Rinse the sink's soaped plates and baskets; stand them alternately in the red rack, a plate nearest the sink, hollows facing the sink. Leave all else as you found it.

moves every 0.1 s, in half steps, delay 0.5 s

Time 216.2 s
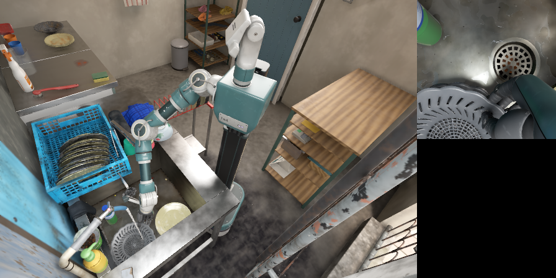C549 R438797346482567428493572569000t517559617i521571625m504569624r488567621l473570609e445691421

R510458510512516498500r500498500
R512446510516520498500
R514438512516522496500
R512430514512526490500r500502500l500499500
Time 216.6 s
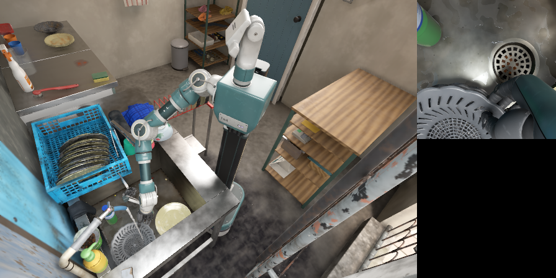C549 R438796346482568429493571570000t517559618i521571625m504569624r487567621l473570609e445691421

R512422518506530484500
R512412518497532476500
R516406518489534470500r500498500
R518402516483534468500
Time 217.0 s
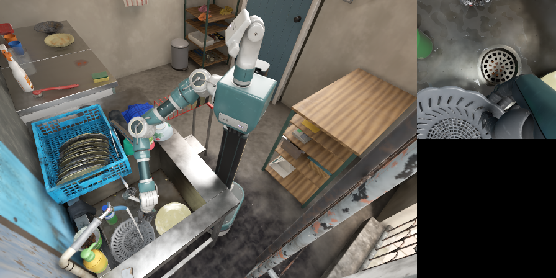C549 R440788348476574438503565576000t517559618i521571625m504569624r487566621l473570609e442688421

R522400511479532467500e466454565
R526400505477528467500r500501500l500501500
R530404501477526469500
R528420501481520472500
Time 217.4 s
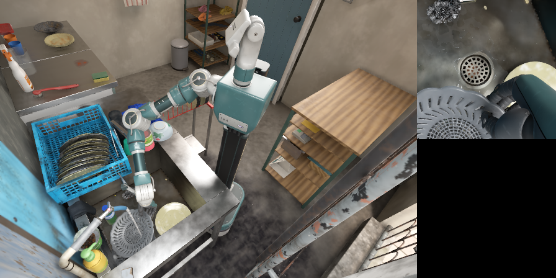C549 R442772352474579445528561574000t517560618i521571625m504569624r487568621l473569609e436681426

R522442501485514480500
R514466500492508488500t500510494r500499500l500499500
R508486500
R502496500498500500500
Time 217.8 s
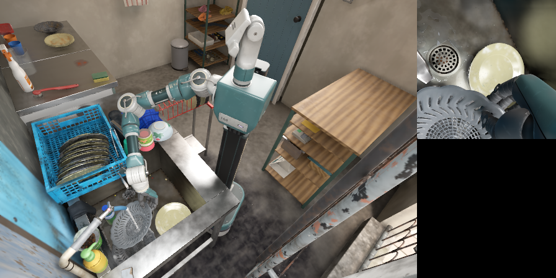C549 R446751354479576439557561556000t517560618i521571625m504569624r487567621l473570609e429672439

hold
hold
R508496500496500498500
R512496502494502496500
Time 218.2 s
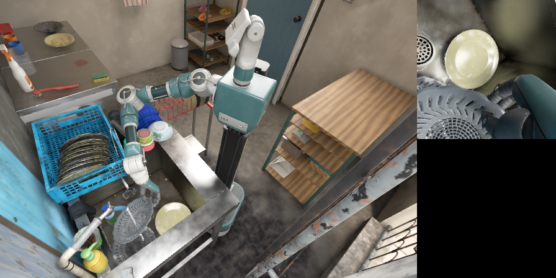C549 R450740354482573434569557545000t517560618i521571625m504569624r487567621l473570609e427668447

R516496512494504494500
R519496520496504496500
R515496520
R508498512
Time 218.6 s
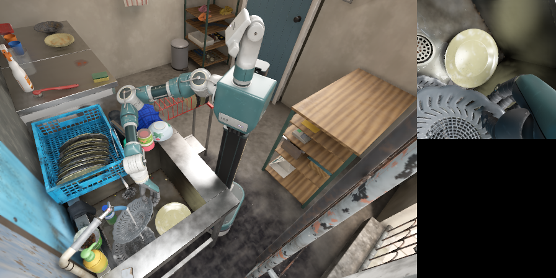C549 R450740354482573434569557545000t517560618i521571625m504569624r487567621l473569609e427668447

R500500494
R495500476
R491498462
R491498458
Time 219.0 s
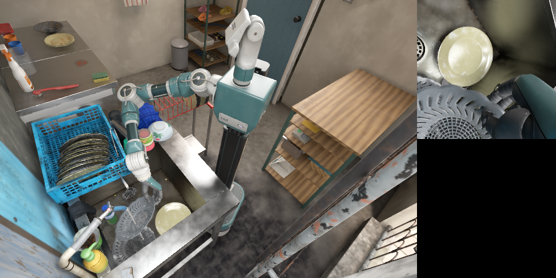C549 R453740356483571432572557541000t517560618i521571625m504569624r487567621l473569609e427668451

R493498464
R495498476
R500498498
R506494518498500498500
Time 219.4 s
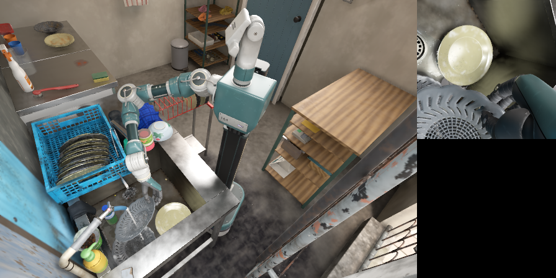C549 R452740353483571432572557541000t517560618i521571625m504569624r487567621l473569609e427668450

R511484538498504492500
R509470552498508482500
R510452562497514470500
R508438566497518460500
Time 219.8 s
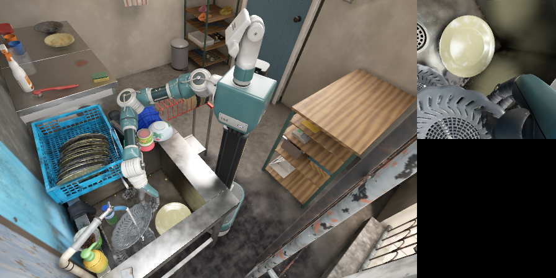C549 R451740347483571432572557541000t517560618i521571625m504569624r487567621l473569609e428670444

R506434564495522454500
R503438556493524454500
R503442546493526454500
R503446536493526456500
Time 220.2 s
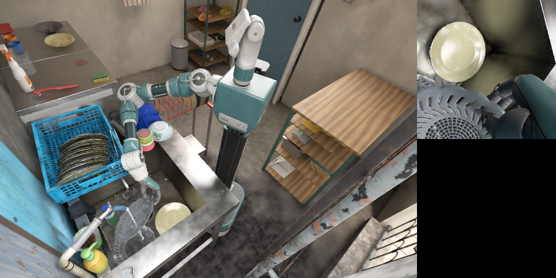C549 R452736355487571431578550537000t517560618i521571625m504569624r487567621l473569609e427667451

R501452524491524458500
R498456516489524460500
R498460508487524462500
R498464500485524464500
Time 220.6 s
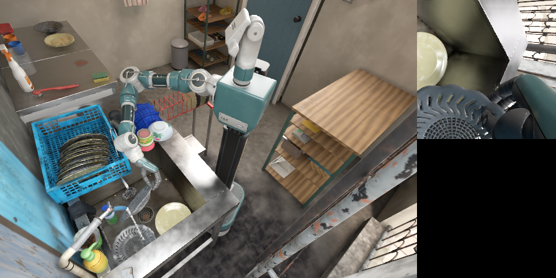C549 R453722368498571430595524521000t517560618i521571625m504569624r487567621l473569609e427657468

R500468492483524466500
R498472488483526466500
R500478484481526466500
R497480480481526466500
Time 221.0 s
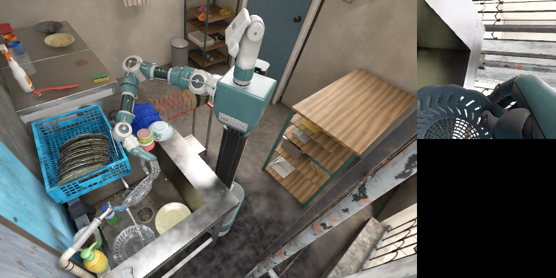C549 R453713372505566425600496503000t517560618i521571625m504569624r487567621l473569609e429649479

R499484476479526469500
R499488470479528469500
R501494466479530467500
R501496464477532467500
